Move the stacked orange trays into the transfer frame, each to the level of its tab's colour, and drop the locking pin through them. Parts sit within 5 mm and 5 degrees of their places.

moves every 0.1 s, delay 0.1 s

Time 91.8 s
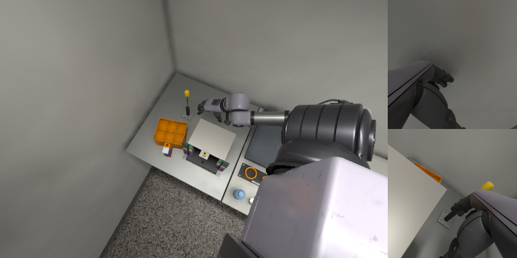C569 R518703346500600500410500545096t515488623i526605624m505606625r484606622l460602603e608622305 L354655189500600500590500455096t515512623i526395624m505394625r484394622l460398603e448635158 E436569

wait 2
Lr501511501l500502501
Lr504542494l505524507
Lr505563467l511553495
Lr503551447l512561467
Lr501523457l507539453
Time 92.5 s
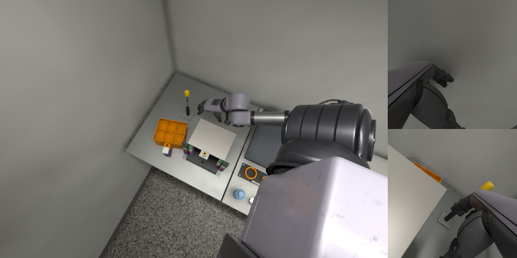C569 R518703346500600500410500545096t515488623i526605624m505606625r484606622l460602603e608622305 L354655189500600500590500455096t515512623i526395624m505394625r488437614l466425610e448635158 E436569

Lr500504479l502511465
Lr500501493l499498485
Lr500500495l500499494
R499498499501499499500 L506504502500501501500t500497501i500503501m500504500
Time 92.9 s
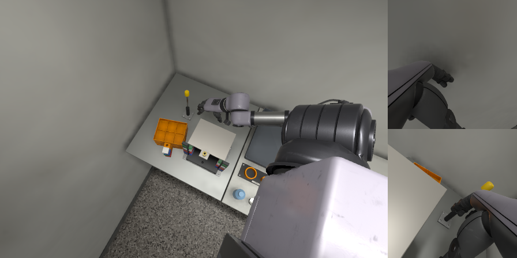C569 R518703346500600500410500545096t515488623i526605624m505606625r484606622l460602603e608622305 L354655189500600500590500455096t515512623i526395624m505394625r489461570l473463563e448635158 E436569

R497496498503498498500 L516510505500502502500t500493501i499507501m500507500
R495492497506497496500 L528516507501503504500t500490501i499510501m500510500
R493488497508496495500 L538519509502504505500t500489501i499510500m500511500
R493486498509497494500 L545519510503505505500t500490500i499510500m500511500
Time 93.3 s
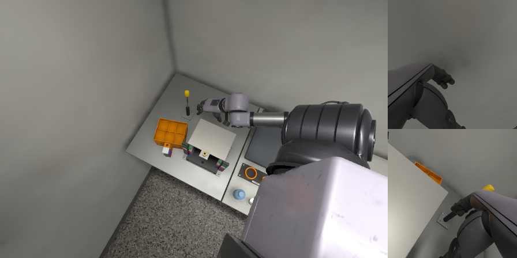C569 R517702346503600505409501542096t515488623i526605624m505606625r484606622l460602603e608623303 L360658191497600500588503453089t515505624i525402626m505401625r489460566l473463560e455639155 E436569

R494485499509497494500 L548516511504506505500t500489500i499510500m500511500
R495483498509497494500 L550512510504506505500t500499500i500500499m500501500
R496483499509498494500 L551508509505505504500t500490500i500504500m500505500r500500498l500499499
R496481501509499494500 L553503509506505503500t500499500i500501500m500502500r500500499l500499500
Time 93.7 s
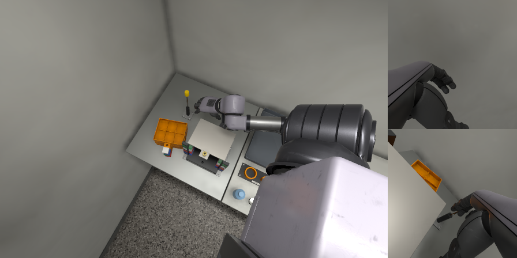C569 R515695345511598517408503538096t515488623i526605624m505606625r484606622l460602603e606627300 L379664195489599505584512447066t515494625i524413626m505413625r489460566l473463560e474646148 E436569

R497480501509499494500 L554499507506505503500t500497500i499505500m500505500
R499481501508499494500 L549496507506504503500t500497500
R500484501507500495500 L541494505506503502500t501486499i500507500m500507499r500499498l500500498
R499489501505501497500 L526495503504502501500t500499500i500501500m500501500r500500501l500501500
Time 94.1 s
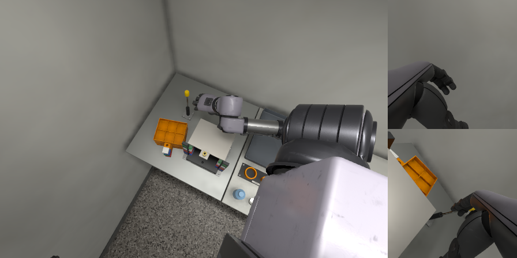C569 R514687346519594530408506537096t515488623i526605624m505606625r484606622l460602603e604630296 L401664199484598514579521443060t515491625i524416625m505416625r489460565l473462560e495647141 E436569

L510497501m500499500
hold
hold
hold
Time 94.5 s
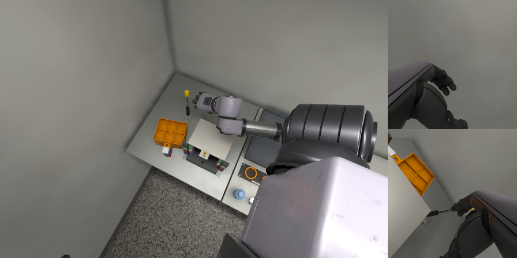C569 R514684346521592533408507539096t515488623i526605624m505606625r484606622l460602603e602632294 L408663200483597518578524443057t515489625i524417625m505417625r489460566l473463559e501647138 E436569

hold
hold
B500501496
B499502489
B499504481
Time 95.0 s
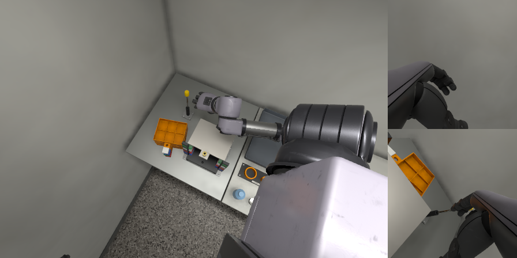C569 R514684346521592533408507539096t515488623i526605624m505606625r484606622l460602603e602632294 L407663200483597518578524442058t515489625i524417625m505417625r489460566l473463559e501646138 E436569

B499505473
B499506466
L500500500 B498507459
B498509452
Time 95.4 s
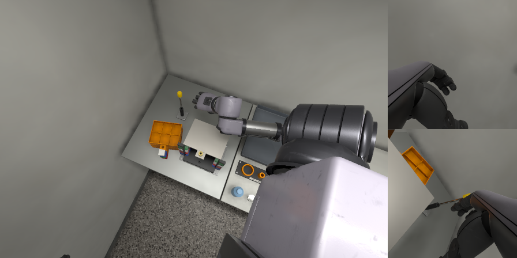C569 R516684346522592533409507540096t515488623i526605624m505606625r484606622l460602603e603632293 L407663201484597518577524441058t515490625i524417625m505417625r489460566l473463559e500647139 E436569

B498510447
B497512440
B497513434
B497513429
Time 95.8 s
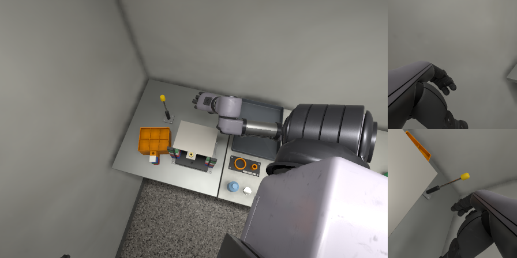C569 R519683346521592533408507539096t515488623i526605624m505606625r484606622l460602603e607630293 L411661201483597518578524442058t515490625i524417625m505417625r489460566l473463559e504645138 E436569

B497514425
B497514423
B497515420
B497516417
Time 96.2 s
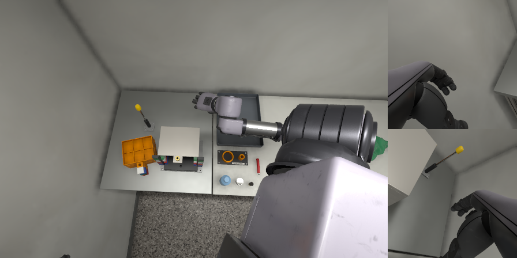C570 R516682344522592532410507542096t515488623i526605624m505606625r484606622l460602603e603630289 L404661202484597518576524440058t515490625i524417625m505417625r489460566l473463559e496644137 E436569

B497516415
B497517414
B497517412
B497517412
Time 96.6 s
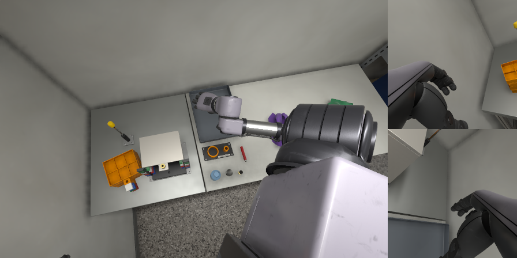C569 R522686345522592532410507542096t515488623i526605624m505606625r484606622l460602603e608633290 L409664203484597518576524439058t515490625i524417625m505417625r489460566l473463559e500648138 E436569

B497516414
B497515417
B497515417
B497515420
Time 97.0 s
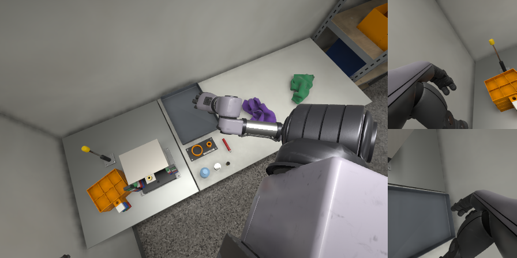C569 R521683348522592533409507541096t515488623i526605624m505606625r484606622l460602603e608630293 L411661204484597518577524440058t515490625i524417625m505417625r489460566l473463559e502645140 E436569

B497514426
B497513430
B497513435
B497512439
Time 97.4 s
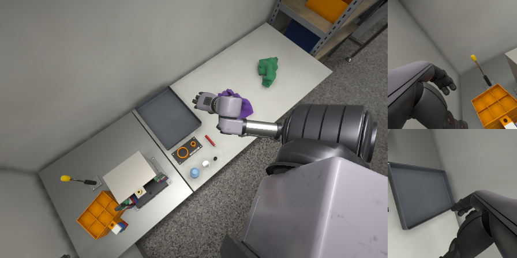C569 R520683345522592533409507541096t515488623i526605624m505606625r484606622l460602603e607631291 L409662202484597518576524440058t515490625i524417625m505417625r489460566l473463559e500646138 E436569

B498510446
B498509451
B498508458
B498507464
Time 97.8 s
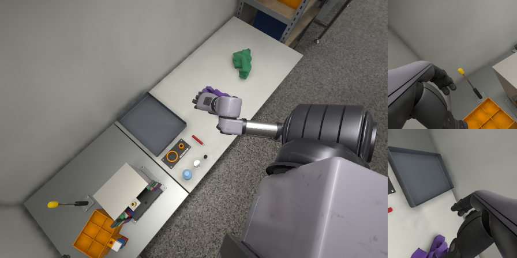C569 R514683347521592533408507539096t515488623i526605624m505606625r484606622l460602603e602631294 L406662201484597518578524442058t515490625i524417625m505417625r489460566l473463559e500645139 E436569

B499505472
B499504479
B499502487
hold
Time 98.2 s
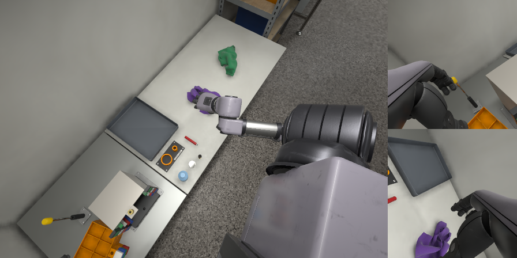C568 R514682347521592533408507539096t515488623i526605624m505606625r484606622l460602603e602630294 L406661201483597518578524442058t515490625i524417625m505417625r489460566l473463559e500644139 E436569

hold
hold
hold
hold
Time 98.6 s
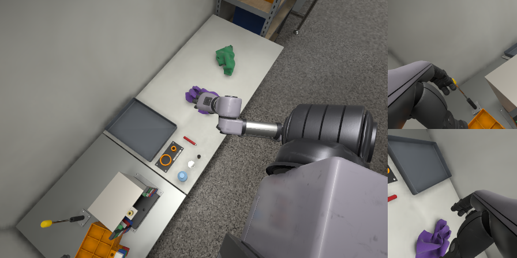C568 R513682347521592533408507539096t515488623i526605624m505606625r484606622l460602603e601630294 L406661200483597518578524443058t515490625i524417625m505417625r489460566l473463559e500644138 E436569

E501500
E513500
E534500
E563500
E593500
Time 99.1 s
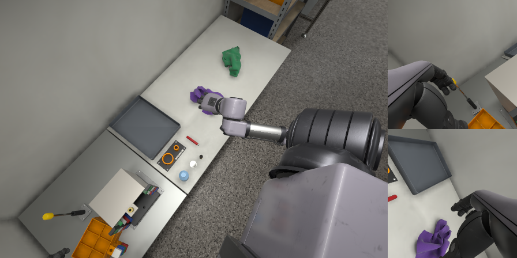C568 R518682346523592532410507543096t515488623i526605624m505606625r484606622l460602603e604630290 L405661204484597518576524439058t515490625i524417625m505417625r489460566l473463559e496644138 E441569

E621500
E644500
E660500
E669500
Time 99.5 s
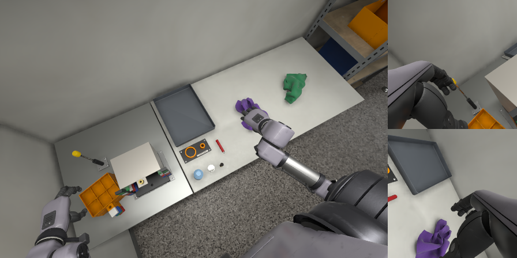C570 R568685322534592520437507577096t515488623i526605624m505606625r484606622l460602603e621633234 L404664243494597523542524412058t515490625i524417625m505417625r489460566l473463559e458647144 E470569

E671500
E665500
E654500
E633500
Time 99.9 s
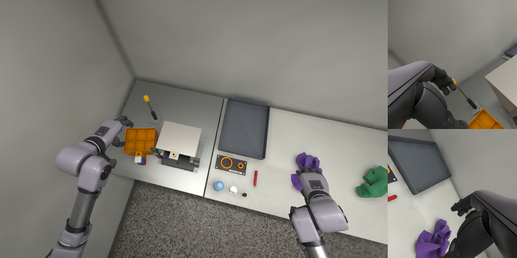C569 R610683261539592492504507600096t515488623i526605624m505606625r484606622l460602603e592631160 L435661309511597522474524406058t515490625i524417625m505417625r489460566l473463559e410645199 E511569

E608500
E578500
E546500
hold
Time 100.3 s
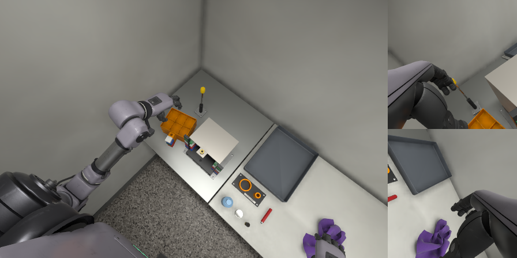C569 R610687204530592474551507586096t515488623i526605624m505606625r484606622l460602603e546635123 L479666329520597514432524430058t515490625i524417625m505417625r489460566l473463559e406649245 E536569

hold
hold
hold
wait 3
L499501502501499500500
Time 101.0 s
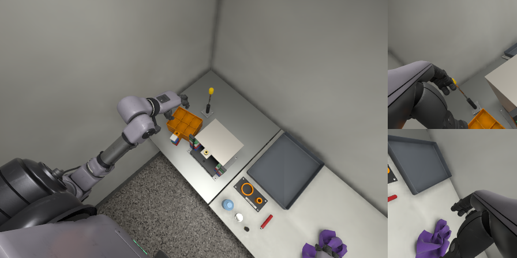C569 R602682194528592472558507581096t515488623i526605624m505606625r484606622l460602603e531630120 L483661331521597512426524437058t515490625i524417625m505417625r489460566l473463559e402644253 E539569

L496503507502497501500
L491505514504495502500
L486507522507493503500
L480509528510491504500
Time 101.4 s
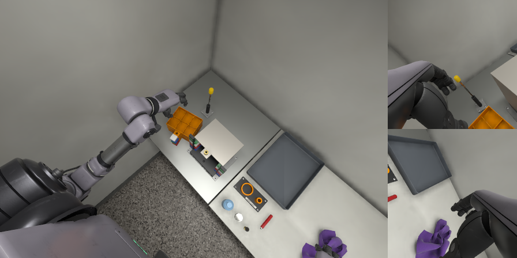C569 R602682194528592472558507581096t515488623i526605624m505606625r484606622l460602603e531630120 L480662335518597517429525434058t515490625i524417625m505417625r489460566l473463559e402644253 E539569

L476510532513490505500
L473510535516491506500
L471510535518493507500
L471509533520496509500
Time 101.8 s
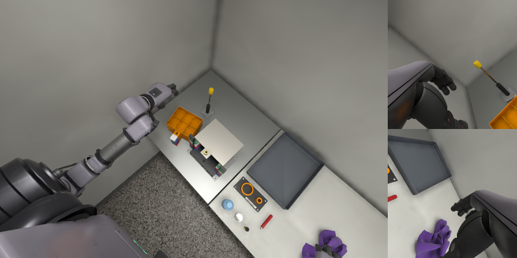C569 R602682194528592472558507581096t515488623i526605624m505606625r484606622l460602603e531630119 L470666350508592537436534431058t515490625i524417625m505417625r489460566l473463559e398642255 E539569

L474510529521500511500
L478512523521505512500
L482517515519511514500
L488525507516517516500
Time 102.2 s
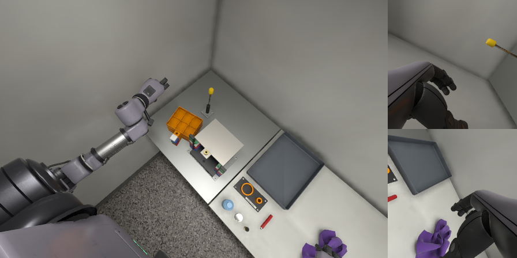C569 R602682194528592472558507581096t515488623i526605624m505606625r484606622l460602603e531630119 L459670362496578562428542444058t515490625i524417625m505417625r489460566l473463559e392639257 E539569

L501527503513522516500
L519521502510526511500e503499515
L533513501506527505500
L534514498500528504500
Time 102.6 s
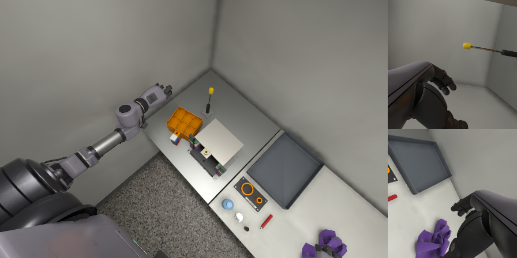C569 R602682194528592472558507581096t515488623i526605624m505606625r484606622l460602603e531630120 L463679364505565576408533478058t515490625i524417625m505417625r489460566l473463559e390637260 E539569

L530517493496527505500
L521521489493525507500
L514523487490522507500
L507524486489520508500
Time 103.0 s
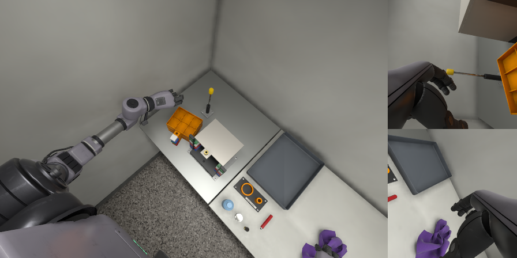C569 R602683194528592472558507581096t515488623i526605624m505606625r484606622l460602603e531630120 L474688360526571566404524511058t515490625i524417625m505417625r489460566l473463559e395638269 E539569

L501523487489517509500
L497521487489513509500
L496517489489510508500
L495513491491508507500
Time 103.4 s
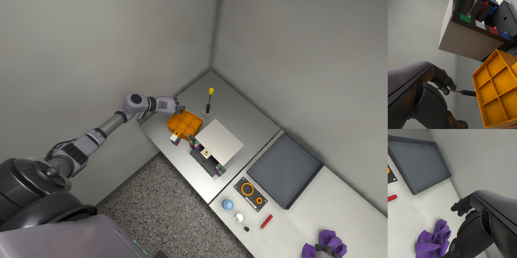C569 R602683194528592472558507581096t515488623i526605624m505606625r484606622l460602603e531630120 L475698353528583548406515530058t515490625i524417625m505417625r489460566l473463559e399638276 E539569

L495508494494506505500
L496505496496503503500
L499502499498501502500
hold
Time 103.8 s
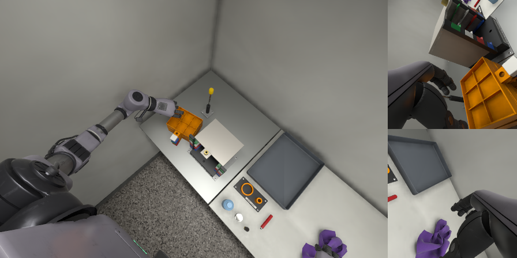C569 R602683194528592472558507581096t515488623i526605624m505606625r484606622l460602603e531630120 L473702350526588539407512535058t515490625i524417625m505417625r489460566l473463559e400637279 E539569

hold
hold
L500503494496502502500
L500506487491505506500
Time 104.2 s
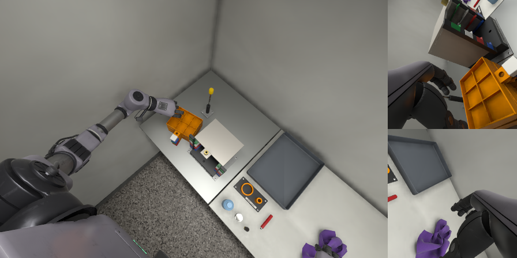C569 R602683194528592472558507581096t515488623i526605624m505606625r484606622l460602603e531630120 L473702350525589539407511535058t515490625i524417625m505417625r489460566l473463559e401637279 E539569

L501513476486508510500
L501519466483510512500
L500525458482511514500
L499526458484510514500
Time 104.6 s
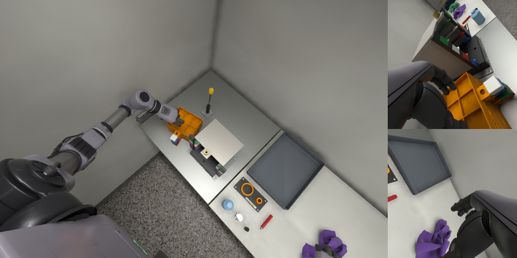C569 R602683194528592472558507581096t515488623i526605624m505606625r484606622l460602603e531630120 L472708338515597517411505545058t515490625i524417625m505417625r489460566l473463559e404638281 E539569

L500521467487508511500
L500515477491506508500
L500507488495503505500
hold
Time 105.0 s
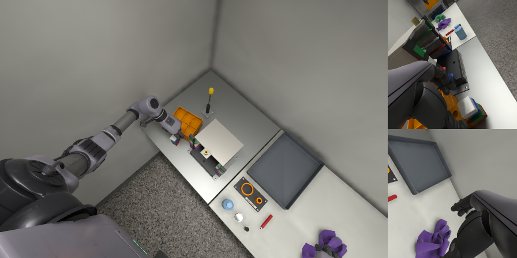C569 R602682194528592472558507581096t515488623i526605624m505606625r484606622l460602603e531630120 L472716325501600501416500554058t515490625i524417625m505417625r489460566l473463559e411641280 E539569

L500500499
hold
L500501500t500499500i500502500m500502500
L500506501t500495500i500505500m500505500
L501511501
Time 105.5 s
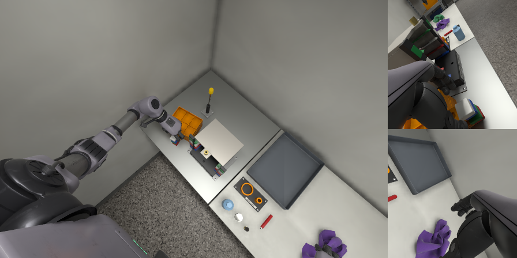C569 R602683194528592472558507581096t515488623i526605624m505606625r484606622l460602603e531630120 L471717324500600500416500554057t515490625i524417625m505417625r489460566l473463559e412641280 E539569

L502514500i500505500m500505500
L501515500t500496500i500505500m500505500
L500513500t500496500i500505500m500505500
L500510500t500496500i500505500m500505500
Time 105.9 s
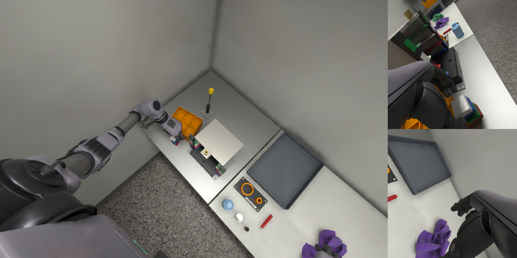C569 R602682194528592472558507581096t515488623i526605624m505606625r484606622l460602603e531630120 L472722325500600500416500554046t515485625i523423625m505423625r489460566l473463559e416642281 E539569

L500505500t500496500i500505500m500505500
Lt500495500i500505500m500505500
Lt500495500i500505500m500505500
Lt500495500i500505500m500505500
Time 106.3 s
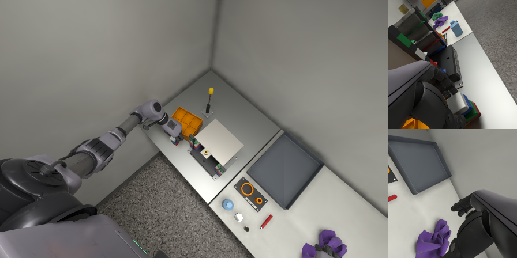C569 R602683194528592472558507581096t515488623i526605624m505606625r484606622l460602603e531630120 L472725325500600500416500554035t515479625i523430625m505430625r489460566l473463559e417642281 E539569

Lt500495500i500505500m500505500
Lt500494498i500502499m500502499
Lt501483495i499507498m500506497r500499498l500499498
Lt502472491i499512496m500511495r500500497l500500497
Lt503470490i499514496m500514495r500500497
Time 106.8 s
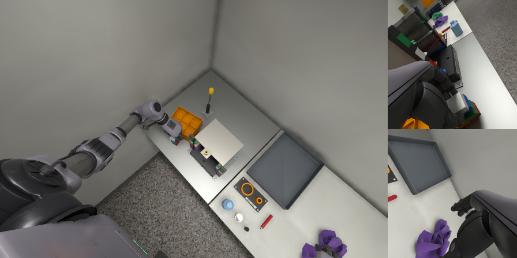C569 R602683194528592472558507581096t515488623i526605624m505606625r484606622l460602603e531630120 L472725325500600500416500554027t515475624i522433625m505433625r489460565l473462558e417642281 E539569

Li499515495m500514494r500500497l500500498
L500497500502500499500m500515494r500500497l500500498
L500493500504500497500r500500497l500500498
L499487499507500495500r500500497l500500498
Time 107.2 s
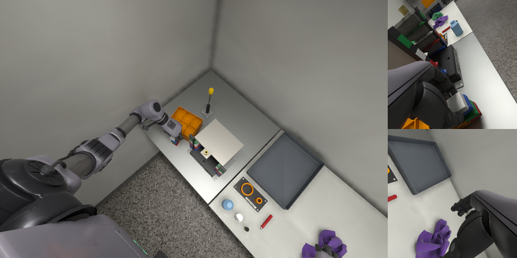C569 R602682194528592472558507581096t515488623i526605624m505606625r484606622l460602603e531630120 L472724325501600502416500554026t515474624i522433625m505433625r489460561l473463555e416642280 E539569

L498482498509500494500
L498482498509500494500r500499497l500499498
L499485499508500495500
L500491499505500497500
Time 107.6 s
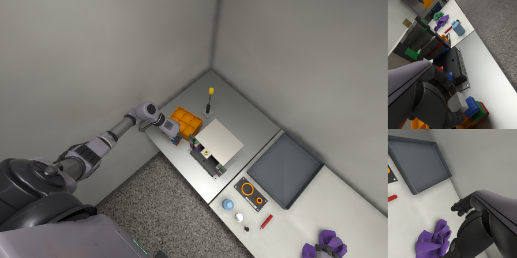C569 R602683194528592472558507581096t515488623i526605624m505606625r484606622l460602603e531630120 L472717324509599513416500554026t515475624i522434625m505433625r488459558l473462553e408642275 E539569

Li499514496m500514494r500499499l500499498
hold
hold
L500499500503500498500t504471490r500499499l500499499
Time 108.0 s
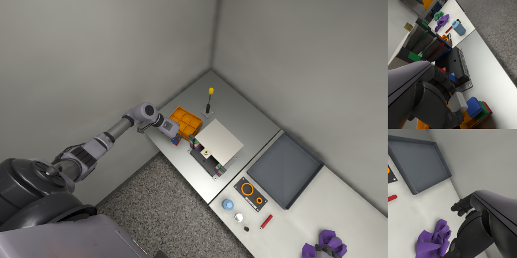C569 R602683194528592472558507581096t515488623i526605624m505606625r484606622l460602603e531630120 L471716324510598516415500553026t515475624i522434625m505433625r488458557l472461551e405641274 E539569

L500499499506500496500
L499499498508500495500
L499498499510500494500
L499498499509500494500
